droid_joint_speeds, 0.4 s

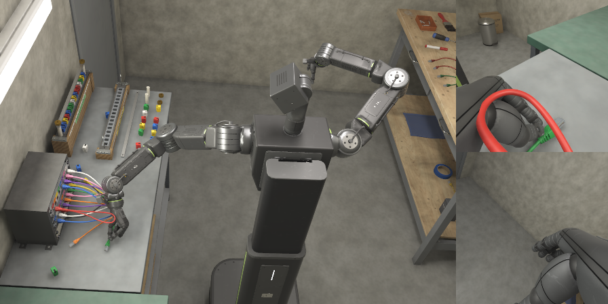R joints 127 44 -112 108 82 -69 65, 545 -159 354, 0 0 -100, 100 0 0, 81, tips 13 -10 103, 18 89 104, 3 90 105, -11 90 102, -24 88 86. L joints 49 42 129 83 -104 -59 138, -114 635 33, -50 43 -75, 46 87 19, 0, tips 12 -34 104, 15 -42 105, 5 -37 58, -8 -35 52, -18 -33 47. Torso joints 812. Base. Camera -1159 343 1588, 70 -7 -71, -2 -100 8

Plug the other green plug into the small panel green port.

[0.00, 0.00, 0.00, 0.00, 0.00, 0.00, 0.00, 0.00, 0.000, 0.000, 0.000, 0.000, 0.000, 0.000, 0.000, 0.000, 0.000, 0.000, 0.000, 0.000, 0.000, 0.000, 0.000, -0.01, 0.00, 0.00, -0.01, 0.00, -0.01, 0.01, 0.85, -0.001, 0.040, 0.004, -0.006, -0.051, 0.005, 0.000, 0.000, 0.010, 0.000, 0.000, 0.005, 0.000, 0.000, 0.005, 0.000, 0.000, 0.000, 0.000]
